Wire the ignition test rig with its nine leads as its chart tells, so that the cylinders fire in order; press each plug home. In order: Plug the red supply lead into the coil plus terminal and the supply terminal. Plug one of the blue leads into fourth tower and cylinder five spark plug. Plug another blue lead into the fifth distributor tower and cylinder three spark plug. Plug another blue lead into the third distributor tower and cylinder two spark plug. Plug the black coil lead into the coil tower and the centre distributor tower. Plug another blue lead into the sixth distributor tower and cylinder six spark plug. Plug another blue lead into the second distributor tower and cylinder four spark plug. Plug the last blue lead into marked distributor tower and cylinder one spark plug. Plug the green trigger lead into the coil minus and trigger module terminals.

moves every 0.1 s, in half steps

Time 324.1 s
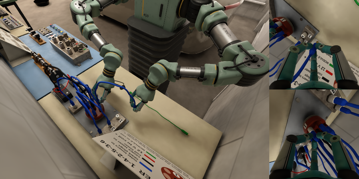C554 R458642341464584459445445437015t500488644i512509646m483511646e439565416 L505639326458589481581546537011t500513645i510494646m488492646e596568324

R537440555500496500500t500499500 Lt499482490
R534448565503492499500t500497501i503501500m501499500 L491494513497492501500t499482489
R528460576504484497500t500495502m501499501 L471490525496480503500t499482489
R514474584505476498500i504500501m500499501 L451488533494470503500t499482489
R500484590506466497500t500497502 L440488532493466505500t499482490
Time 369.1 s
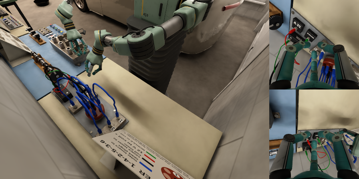C554 R414633426524589461547454424025t500479646i518510647m482510646e412559515 L437641389457588479580548536025t500520646i517489646m482490647e511569355

R526496527 L614474576
R525496525 L609476573
R520498517 L580484551
L544490528
R505498503
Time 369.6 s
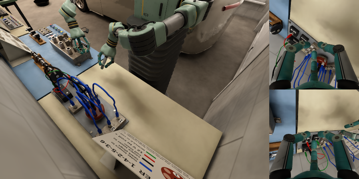C554 R417633430524589461547454424025t500479646i518510647m482510646e414559520 L454637400457588479580548536025t500520646i517489646m482490647e511563354

hold
hold
hold
hold
hold
hold
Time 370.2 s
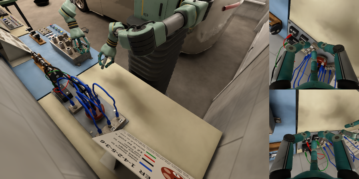C554 R417633430525589461547454424025t500479646i518510647m482510646e414559520 L454637400457588479580548536025t500520646i517489646m482490647e511563354

hold
hold
hold
hold
hold
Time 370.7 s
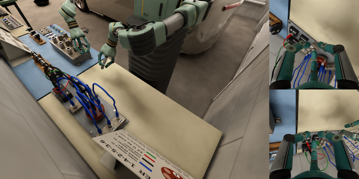C554 R417633430525589461547454424025t500479646i518510647m482510646e414559520 L454637400457588479580547536025t500520646i517489646m482490647e511563354

hold
hold
hold
hold
hold
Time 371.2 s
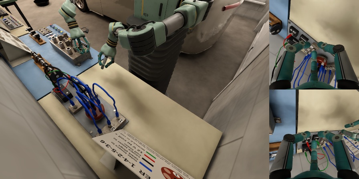C554 R417633430525589461547454424025t500479646i518510647m482510646e414559520 L454637400457588479580547536025t500520646i517489646m482490647e511563354

done
